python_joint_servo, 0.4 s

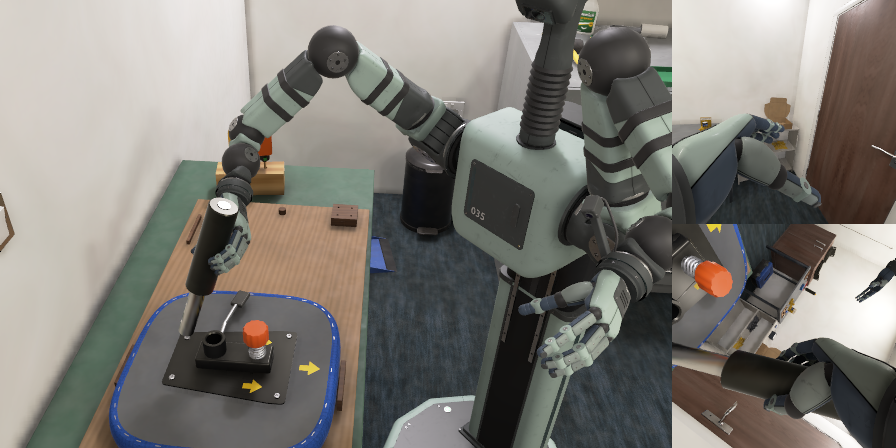R joints 138 14 -22 97 -68 1 -122, 606 -209 316, 89 14 -43, -16 99 -2, 41, tips 5 12 104, 22 64 106, 3 66 105, -10 66 103. L joints 170 -18 -66 144 -69 18 30, 434 309 469, 75 -47 -47, -61 -76 -23, 81, tips 13 10 103, 18 -89 104, 3 -89 105, -11 -90 102. Torso joints 762. Base. Camera 944 594 992, -49 -65 -58, -81 59 2
right.servo_j([2.407, 0.248, -0.380, 1.690, -1.180, 0.017, -2.131])
right.gripper.move(0.041)
right.move_thumb(0.005, 0.012, 0.104)
right.move_index(0.022, 0.064, 0.106)
right.move_middle(0.003, 0.066, 0.105)
right.move_ring(-0.010, 0.066, 0.103)
left.servo_j([2.969, -0.309, -1.156, 2.516, -1.206, 0.321, 0.530])
left.gripper.move(0.081)
left.move_thumb(0.013, 0.010, 0.103)
left.move_index(0.018, -0.089, 0.104)
left.move_middle(0.003, -0.089, 0.105)
left.move_ring(-0.011, -0.090, 0.102)
torso.move(0.762)
base.move(0.000, 0.000, 0.000)

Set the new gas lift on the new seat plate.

right.servo_j([2.408, 0.235, -0.386, 1.684, -1.168, 0.000, -2.107])
right.gripper.move(0.026)
right.move_thumb(0.017, 0.062, 0.080)
right.move_index(0.016, 0.029, 0.091)
right.move_middle(0.003, 0.052, 0.101)
right.move_ring(-0.011, 0.060, 0.101)
left.servo_j([2.971, -0.307, -1.157, 2.519, -1.207, 0.319, 0.525])
